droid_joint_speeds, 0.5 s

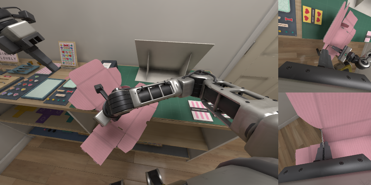R joints 70 18 -89 119 40 -73 57, 377 82 64, 42 43 -80, 72 -69 1, 2. L joints 107 48 -87 86 115 -95 15, 474 206 266, -1 -32 -95, -45 -84 29, 0. Torso joints 419. Base. Head -14 45. Camera 119 -19 435, 69 -17 -71, -24 -97 0

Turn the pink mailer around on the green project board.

[0.00, -0.26, 0.07, -0.44, -0.13, -0.28, 0.42, 1.00, -0.01, 0.00, 0.00, 0.00, 0.00, 0.00, 0.00, 1.00, 0.002, 0.000, 0.000, 0.000, 0.00, 0.00]
